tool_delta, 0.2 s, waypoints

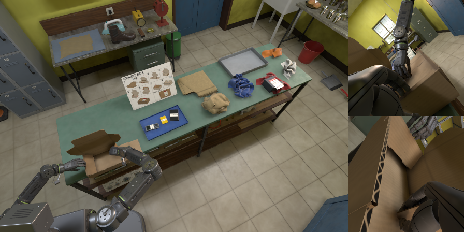R -460 1342 508, -16 94 30, -98 -19 6, 3, tips 10 33 102, 18 47 105, 3 49 105, -10 51 101, -23 52 91. L -653 1276 384, 30 94 18, -83 35 -44, 40, tips 12 -13 104, 18 -65 106, 3 -66 105, -10 -66 102, -24 -67 92. Base. Camera 2177, -1 85 53, 100 1 0

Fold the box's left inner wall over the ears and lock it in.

R503499507501501500531t503481503i500520500m500512500r500512501l500511501 L500505514496502500496t500500500i500503500m501505504r499500500l500500500 B500500500
